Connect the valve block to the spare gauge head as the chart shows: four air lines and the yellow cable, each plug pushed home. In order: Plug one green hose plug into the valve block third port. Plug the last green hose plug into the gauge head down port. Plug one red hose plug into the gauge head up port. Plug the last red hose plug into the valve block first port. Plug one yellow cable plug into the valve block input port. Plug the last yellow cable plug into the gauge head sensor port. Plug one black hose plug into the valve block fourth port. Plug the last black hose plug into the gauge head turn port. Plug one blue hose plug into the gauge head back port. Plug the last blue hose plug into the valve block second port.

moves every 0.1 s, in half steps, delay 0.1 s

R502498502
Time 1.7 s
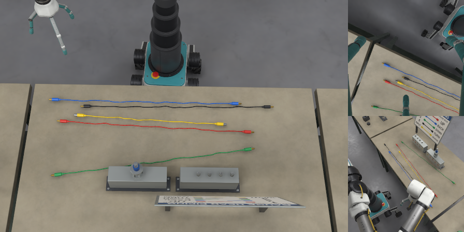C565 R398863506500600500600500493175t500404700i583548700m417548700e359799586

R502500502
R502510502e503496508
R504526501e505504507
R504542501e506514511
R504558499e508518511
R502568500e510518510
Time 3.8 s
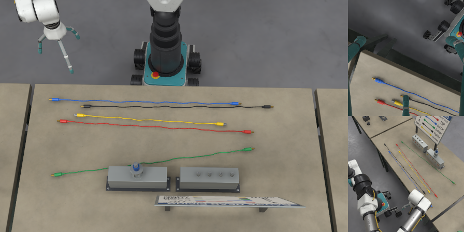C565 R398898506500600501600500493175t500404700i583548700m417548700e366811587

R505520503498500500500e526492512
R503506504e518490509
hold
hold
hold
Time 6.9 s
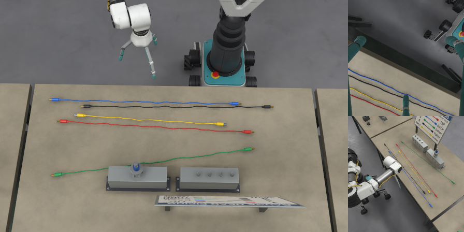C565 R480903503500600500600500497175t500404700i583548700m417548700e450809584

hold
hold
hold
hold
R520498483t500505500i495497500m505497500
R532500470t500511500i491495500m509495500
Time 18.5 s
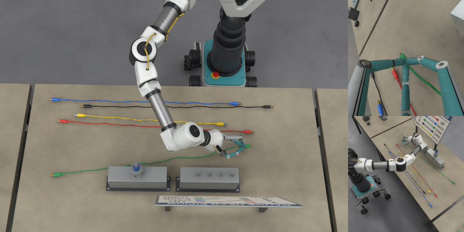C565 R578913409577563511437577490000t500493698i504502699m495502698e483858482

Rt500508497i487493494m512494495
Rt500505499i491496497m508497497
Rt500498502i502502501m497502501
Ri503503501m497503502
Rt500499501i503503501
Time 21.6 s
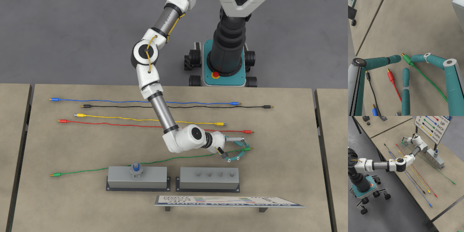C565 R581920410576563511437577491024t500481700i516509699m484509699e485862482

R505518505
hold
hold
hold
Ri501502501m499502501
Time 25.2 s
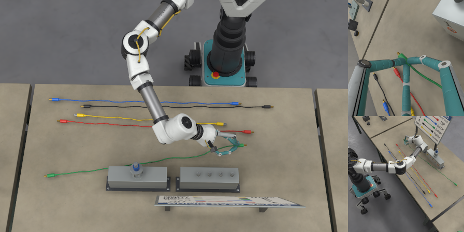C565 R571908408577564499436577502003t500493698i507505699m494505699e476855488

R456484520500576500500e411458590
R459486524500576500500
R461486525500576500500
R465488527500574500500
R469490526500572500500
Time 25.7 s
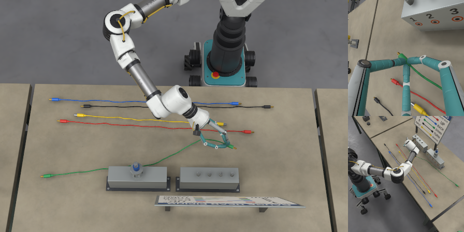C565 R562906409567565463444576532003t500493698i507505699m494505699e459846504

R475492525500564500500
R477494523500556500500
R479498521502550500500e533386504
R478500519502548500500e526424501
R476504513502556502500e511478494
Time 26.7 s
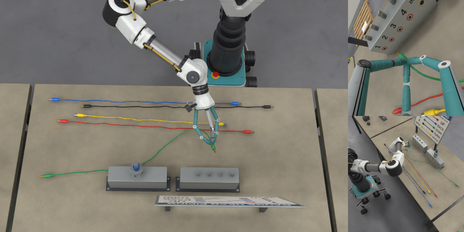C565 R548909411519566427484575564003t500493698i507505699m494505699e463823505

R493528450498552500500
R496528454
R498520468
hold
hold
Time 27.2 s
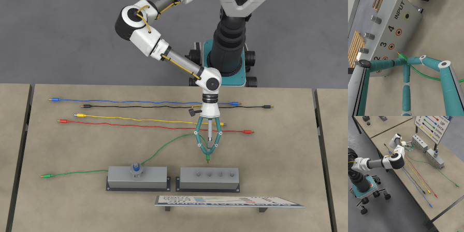C565 R545914403499565424502576565003t500493698i507505699m494505699e474826493

hold
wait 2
R502496500
R503496496
R503494490
R504494487500500502500
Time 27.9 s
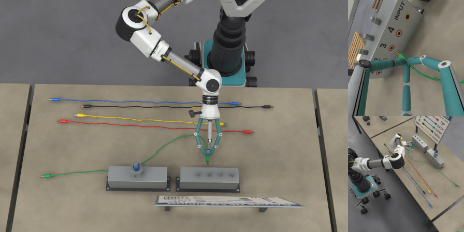C565 R545914402498565424502576565003t500493698i507505699m494505699e475826492

R504494485
R504492485
R502494488
R502494488
R502494488
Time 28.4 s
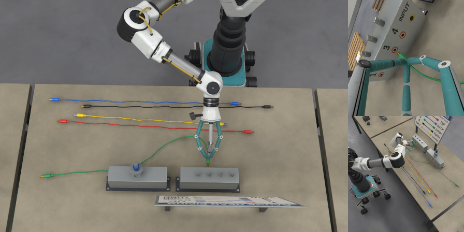C565 R546913399498565424502576565003t500493698i507505699m494505699e476826491

R502496486
R502496486
R502498486
R500496486
R500496486e504498497
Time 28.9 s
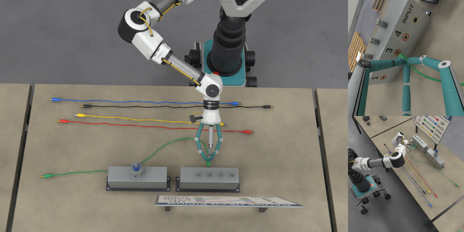C565 R546913396498565424502576565003t500493698i507505699m494505699e477827491

R500494488
R500494486
R502494484498500500500
R500494482
R499494480
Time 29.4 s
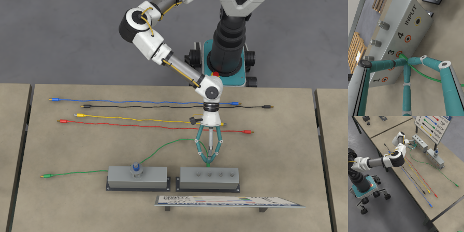C565 R545913393498566424501576565003t500495697i508506699m494506699e478826490

R499492480
R499492478
R499492474
R499492476
hold
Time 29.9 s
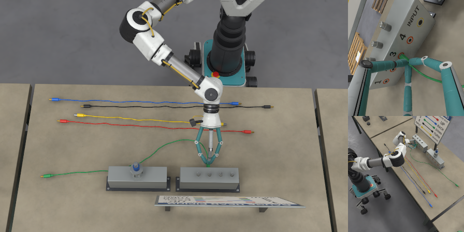C565 R545912392498566425501575566004t500498696i507509699m495509699e478826489

R498496486
R499496492
R500498498
R500500502
R501502506
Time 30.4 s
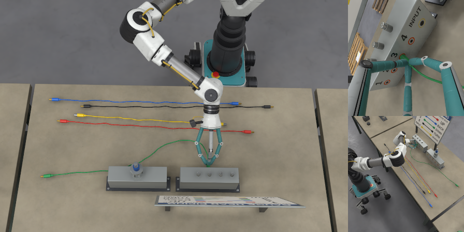C565 R546912391498566425501575566004t500498696i507509699m494509699e479826489

R501502510
R502502512
hold
R501500510
hold
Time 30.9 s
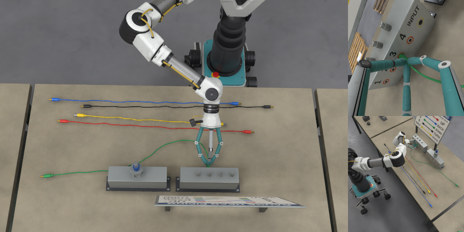C565 R546913392498565424501576565003t500494697i508506699m494506699e478827489

hold
R503496504500500500500
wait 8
Rt500511496i482488491m517488491
R501498506t500503499i491493495m508493495
R501498508t500493502i503500499m496500499
Rt500488502i508504500m490504500
Rt500488502i510506501m488506502
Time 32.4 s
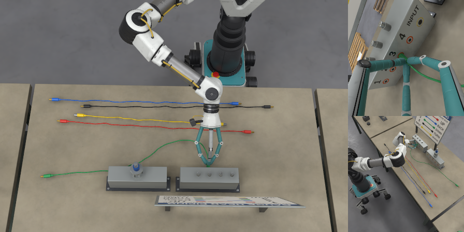C565 R546913392498565424501576565003t500492698i508504699m494504698e478827490

Ri507504501m493504501
Rt500498500i502501500
Rt500501500
Rt500501500
hold
R501490508
R500474518
R488452534500502500500
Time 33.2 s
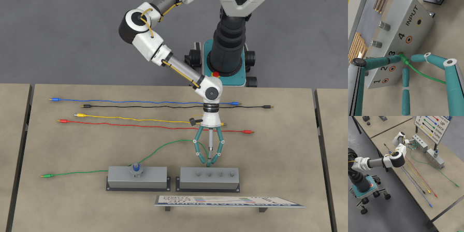C565 R545913393498565424501576565025t500481699i517509699m483509699e478827490

R460430552500508500500
R423422561500520502500e446466562
R382436554500538502500e444474564
R352458542500552502500e447486559
R332480528500562500500e456498548
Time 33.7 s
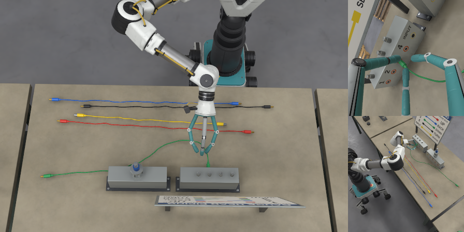C565 R538903400494565424505576564025t500481699i517509699m483509699e470822498

R321490521500566500500e459510542
R317490518500568502500e463510539
R315492518500570502500e470516530
R315492516500570502500e475514525
R318494514498568502500e480514519
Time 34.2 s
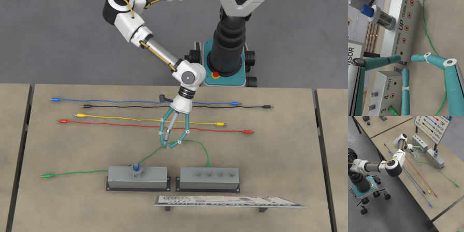C565 R501899406463565434532576557025t500481699i517509699m483509699e462823507

R326492513498564502500e482512518
R343492515498554502500
R371494513500540502500
R405496511500526502500
R442496508
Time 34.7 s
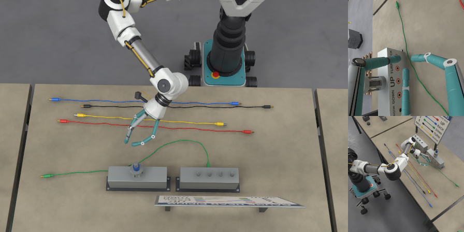C565 R467899409440564453550577540025t500481699i517509699m483509699e458825511

hold
R490496503
R498496502
hold
hold
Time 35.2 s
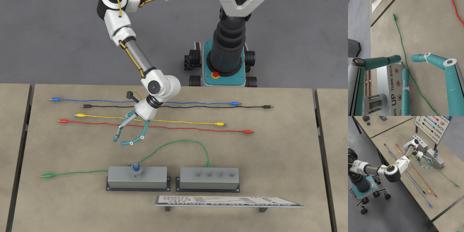C565 R459899410437564457552577537025t500481699i517509699m483509699e457826513

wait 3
R504494499
hold
hold
R502496502
hold
hold
R481498492500504500500
R457500479500508500500
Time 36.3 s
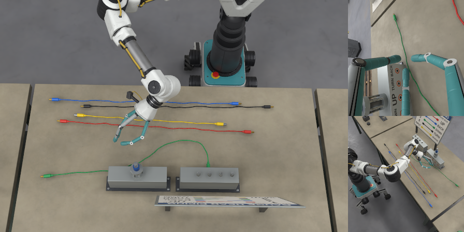C565 R459898410437564457552577537025t500481699i517509699m483509699e457826513

R420502458500518500500e515506476
R389504440498528500500
R363506425498536500500
R350514415498542500500
R350532419498542500500
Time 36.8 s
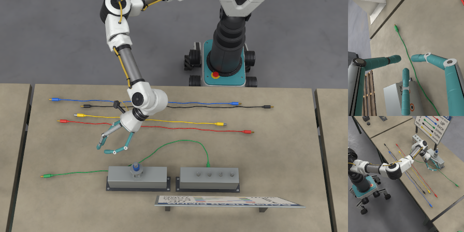C565 R441900401431564466557577529025t500481699i517509699m483509699e460827508

R365552427498538502500
R400564447496528503500
R435566468
R468548486
R488528498
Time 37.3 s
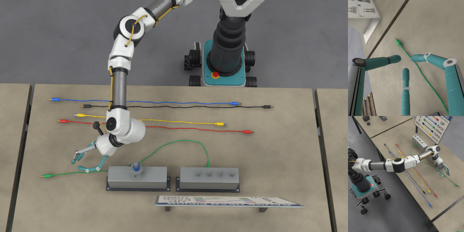C565 R419910390425564481562577516025t500481699i517509699m483509699e472837492

hold
R502502502500500500500
R503498504
hold
hold
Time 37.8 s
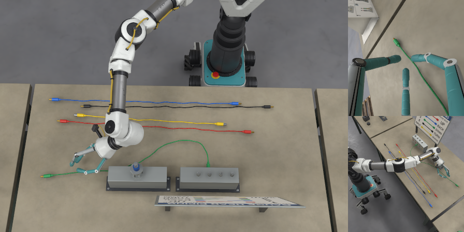C565 R418913390425564481562577515025t500481699i517509699m483509699e473840490

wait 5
B503496500
B510486500
R500498502 B518473500
B523464500
R490506503 B522465500
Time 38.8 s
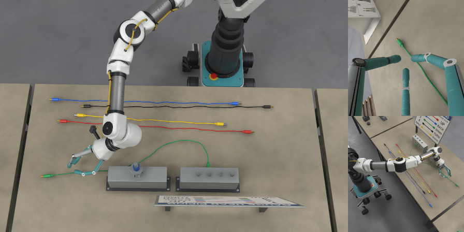C565 R415911386425563481561577515025t500481699i517509699m483509699e468840487

R495500505 B516476500
hold
hold
hold
hold
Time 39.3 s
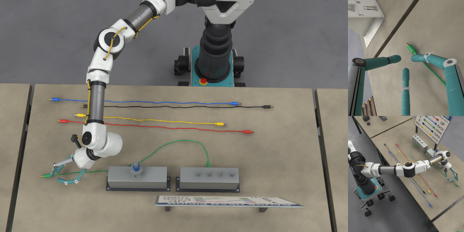C565 R401914380426564482562577515025t500481699i517509699m483509699e457840481

hold
hold
hold
hold
hold
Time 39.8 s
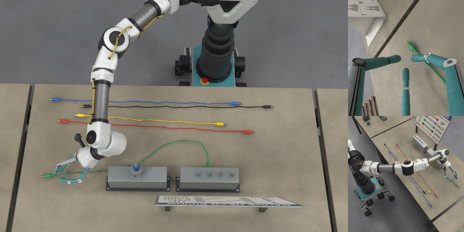C565 R403913380425564481562577515025t500481699i517509699m483509699e458840481

hold
R495504507500504500500
R483514508500508500500
R469528512500514500500
R461538513500518500500
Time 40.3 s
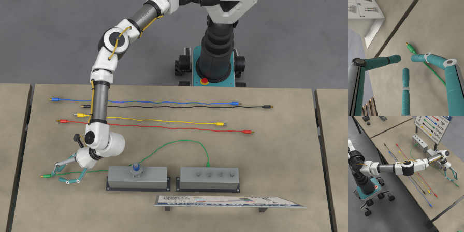C565 R401914381425564483562577514025t500481699i517509699m483509699e458841480

R459540513500516500500
R463542513500512502500
R469534510498508502500
R479526507
R489514506
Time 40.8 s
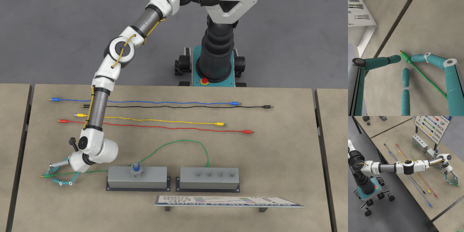C565 R394922383424564490563577509025t500481699i517509699m483509699e463848476

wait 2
R501500504i500501501
hold
Ri500502501m500502501
Rt500503500i498501501m502501501
R503500504t500505500i496499500m504499500
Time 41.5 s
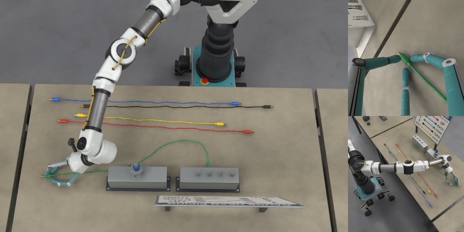C565 R393923383423563490563577508024t500481699i516508699m484508699e464850475

R503502506t500505500i495499500m505499500
R503502506t500505500i495498500m505499500
R503502506t500505500i496499500m504499500
Rt500504500i496499500m504499500
Rt500503499i496499499m504499499
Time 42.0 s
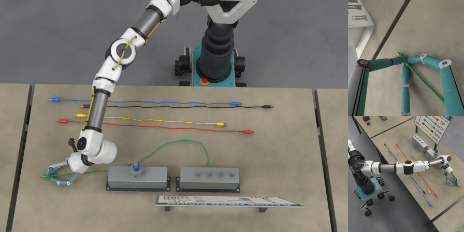C565 R393924383423563490563577508010t500489700i510504699m490505699e464850476

Rt500507497i492497497m508497497
R501500504m506497497
Rt500508497i492496497m507496497
Rt500509497m508496497
Rt500510497i491494497m509495497
R503498504t500511497i490494496m511494496
R504486503t500512496i488493495m512493495
R507472505t500513496i487492495m513492495
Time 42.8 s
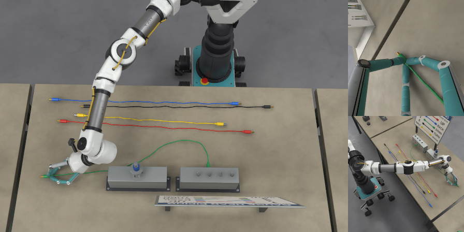C565 R393924383423563490563577508005t500490699i506504698m493504698e464851476

R515446506t500514495i486491494m515492494
R525424507t500513495i484490492m516490492
R533418508t500509497i488492494m513492494
R538426509t500508498m512493495
R531448508i489493495
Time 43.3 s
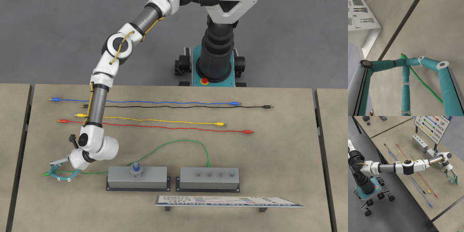C565 R396914383423563490563577508000t500496697i504503698m495503698e461845478

R519468508t500507498m511494496
Rt500506498i491494496m509495496
Rt500504499i493495498m507496498
Rt500503499i495496498m505497498
Rt500502500i497497499m504498499
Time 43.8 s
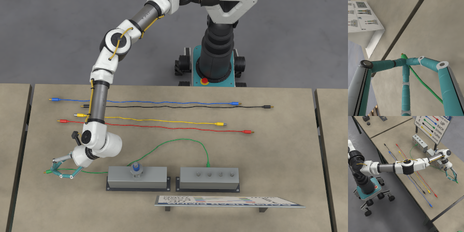C565 R399910384423563490563577508000t500495698i504503699m494503699e460840479

Rt500497501i503501501m498501501
R502498502t500494501i507503501m495503501
R498506502t500489500i512507500m490507500
R494516501t500490500i511506500m490506500
R490524501i505503500m495503500
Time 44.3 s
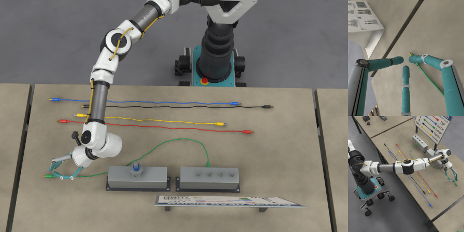C565 R398910384423563490563577508019t500485699i514508700m487508700e460841479

R488526502
R488526502500498500500i499499500
R488526502
R488526502i499500500
R490522501
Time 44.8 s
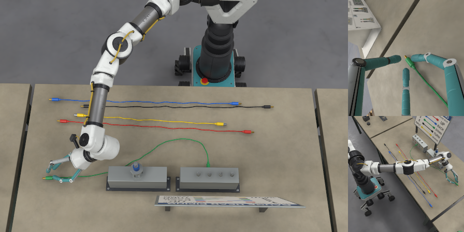C565 R396916383423564490563577508025t500482699i517509700m484510700e461844478

R494514503500500500500
hold
hold
hold
R507506491500508500500
R514512482500516500500
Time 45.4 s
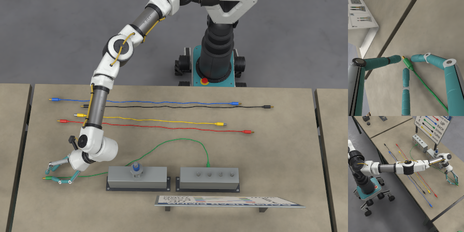C565 R394919383424564490563577508025t500482699i516509700m484510700e462846477

R517514474498516500500
R510516485e602564444
R500518502498508500500e569546469
R496516515500504500500
hold
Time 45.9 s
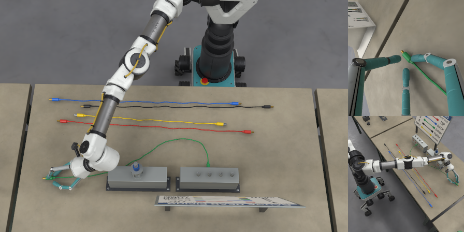C565 R395921379423564495564577503025t500482699i516509700m484510700e477855468

hold
hold
hold
hold
Ri502503501m500503500
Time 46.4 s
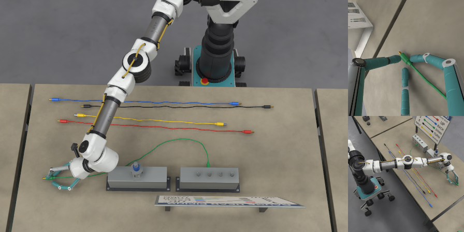C565 R395923380423564497564577503023t500482699i515508699m483507699e479857467

hold
Rt500504500i498500501m504501500
R506500511t500505500i497499501m504500501
R508502513t500505500i496499500
Rt500505500i495499500m504499500
R506502511500500500500t500505500i496499500m505500500
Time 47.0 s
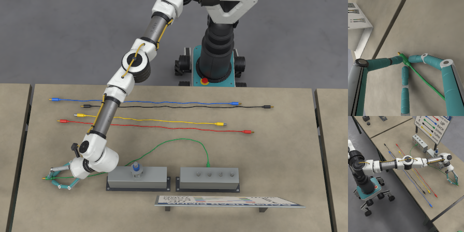C565 R395924380423564497564577503014t500487699i512505699m487505699e477857468

Rt500499500m505500500
Rt500504498i496499498m505500498
Rt500508497i492498497m508498497
Rt500509497m505499498
Rm505498499
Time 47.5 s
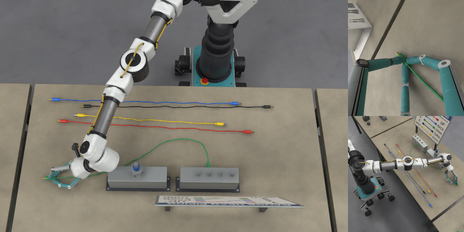C565 R395924381423564497564577503006t500488699i506503698m492503698e476858468

R505498507i494497498m506498498
Rt500509497i493496497m508497497
R505494507t500510497i491495497m509496497
R507482507t500512496i490494496m511495496
R511464507t500513496i489494495m512495495
R521440507t500513495i487492494m514493494e468468518
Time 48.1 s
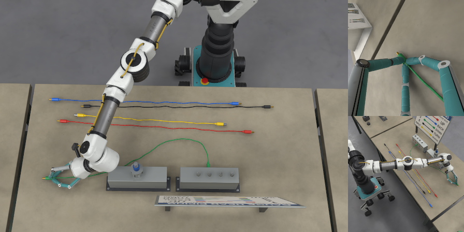C565 R395924381423564497564577503005t500489699i506504698m492503698e476858468

R531420508t500512496i485490493m515491493
R538418511t500513495i484489492m517490492
R538430511t500514495i483489491m518489491
R529454508
hold
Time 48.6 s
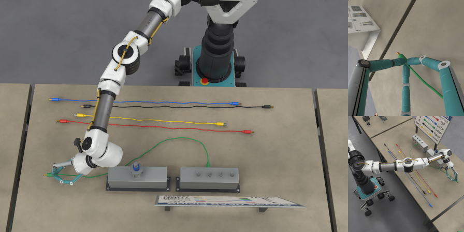C565 R400913381423564497564577503004t500492698i506505698m492505699e468850473

hold
hold
R504494503
hold
R507492509500498500500
R522490529500494500500
